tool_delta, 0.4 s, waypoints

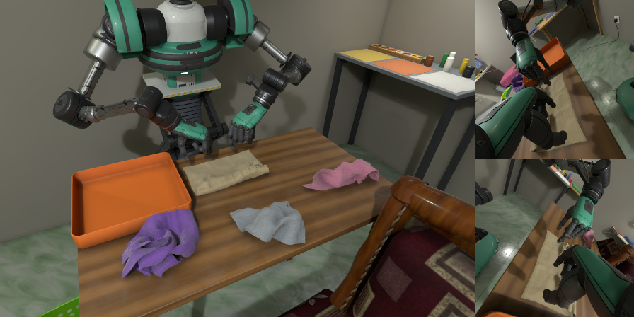R -118 483 723, 5 100 -1, 95 -4 32, 33, tips 15 14 124, 15 80 126, 6 43 74, -10 40 66, -21 39 60. L 15 483 793, -4 100 -3, 81 5 58, 34, tips 15 -13 124, 15 -81 125, 6 -44 74, -10 -40 66, -21 -39 59. Base. Camera 541, 0 56 83, 100 -1 0

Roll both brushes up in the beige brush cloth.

R510500519504502487503t500498500i500502500m500500500r500500500l501500500 L512502517496502512503t500503500i500499500m500500500r500500499l501500500 B500500500
